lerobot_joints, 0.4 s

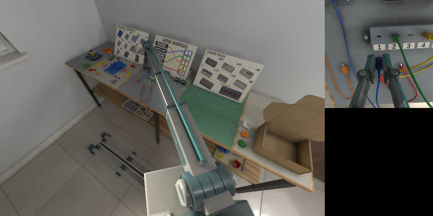R joints -6 93 217 233 -1 -93 -131, 954 90 893, 0 -2 -100, -69 -73 1, 12. Torso joints 579. Base. Camera 28 156 1561, 60 -11 -79, -19 -98 0
{"j1.pos": -5.9, "j2.pos": 93.2, "j3.pos": 216.9, "j4.pos": 233.4, "j5.pos": -1.1, "j6.pos": -93.2, "j7.pos": -130.7, "grip.pos": 12, "t1.pos": 578.8, "forward.pos": 0.0, "left.pos": 0.0, "turn_left.pos": 0.0}

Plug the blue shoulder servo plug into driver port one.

{"j1.pos": -1.2, "j2.pos": 92.1, "j3.pos": 250.9, "j4.pos": 267.2, "j5.pos": 12.7, "j6.pos": -104.9, "j7.pos": -133.9, "grip.pos": 0, "t1.pos": 578.8, "forward.pos": 0.1, "left.pos": 0.1, "turn_left.pos": 0.0}
